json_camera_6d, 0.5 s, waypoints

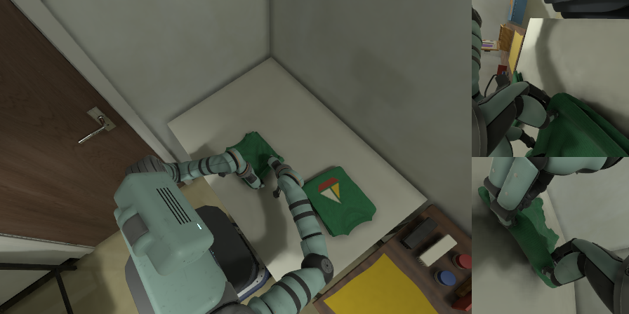R 172 30 1107, 29 3 96, -63 -75 21, 2, tips 15 37 102, 18 52 105, 4 50 105. L 89 98 1087, 30 2 95, -63 -75 21, 1, tips 13 -37 101, 18 -51 105, 2 -49 105. Base. Camera 1859, -12 -40 -91
{"right": {"position": [0.172, 0.030, 1.107], "rotation": [-0.723, 0.661, 0.200, -0.627, -0.750, 0.212], "gripper": 0.002, "thumb": [0.015, 0.037, 0.102], "index": [0.018, 0.052, 0.105], "middle": [0.004, 0.050, 0.105]}, "left": {"position": [0.089, 0.098, 1.087], "rotation": [-0.718, 0.664, 0.210, -0.630, -0.748, 0.211], "gripper": 0.001, "thumb": [0.013, -0.037, 0.101], "index": [0.018, -0.051, 0.105], "middle": [0.002, -0.049, 0.105]}, "base": [0.000, 0.000, 0.000]}

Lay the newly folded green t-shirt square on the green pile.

{"right": {"position": [0.178, 0.020, 1.061], "rotation": [-0.724, 0.660, 0.203, -0.613, -0.749, 0.250], "gripper": 0.000, "thumb": [0.022, 0.078, 0.066], "index": [0.016, 0.015, 0.081], "middle": [0.004, 0.031, 0.094]}, "left": {"position": [0.095, 0.087, 1.041], "rotation": [-0.714, 0.668, 0.210, -0.622, -0.743, 0.246], "gripper": 0.000, "thumb": [0.022, -0.077, 0.066], "index": [0.016, -0.016, 0.082], "middle": [0.005, -0.031, 0.094]}, "base": [0.000, 0.000, 0.000]}
